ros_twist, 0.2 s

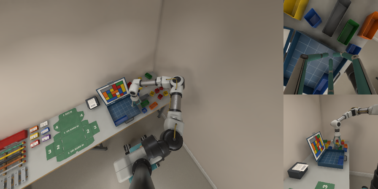R 483 -169 942, -3 1 -100, -100 -9 2, 17, tips 0 -15 199, 13 8 199, -13 8 199. Base. Head -25 60. Camera 39 -36 1977, 45 -21 -87, -43 -90 0

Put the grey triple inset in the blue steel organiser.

twist: {linear: {x: 0.075, y: -0.255, z: 0.003}, angular: {x: 0.02, y: -0.04, z: 0.00}}
gripper: {position: 0.017}
thumb: {thumb_x: 0.000, thumb_y: 0.000, thumb_z: 0.000}
index: {index_x: 0.000, index_y: 0.000, index_z: 0.000}
middle: {middle_x: 0.000, middle_y: 0.000, middle_z: 0.000}
cmd_vel: {linear: {x: 0.000, y: 0.000}, angular: {z: 0.00}}
head: {pan: 0.00, tilt: 0.00}
